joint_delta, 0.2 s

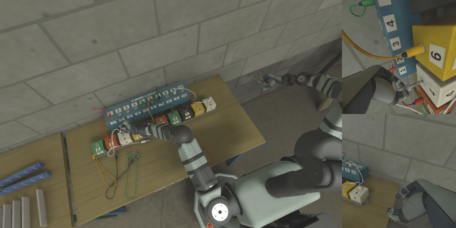R joints 159 17 -35 109 -45 -15 6, 506 -306 1074, 7 57 -82, 99 -14 -1, 15, tips 13 20 104, 12 59 106, 6 36 62, -8 34 55. L joints 112 1 -25 78 20 14 -22, 629 512 926, 2 83 -56, -100 -1 -6, 2, tips 13 -29 104, 13 -49 105, 6 -38 53, -8 -36 47. Torso joints 704. Base. Camera 116 325 1915, 45 -12 -89, -37 -93 -6

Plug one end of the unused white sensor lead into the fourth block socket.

R500500500500500500500499t500499500i500500500m500500500r500500500 L494505501494496500500498t502485495i503514494m500500500r500500500
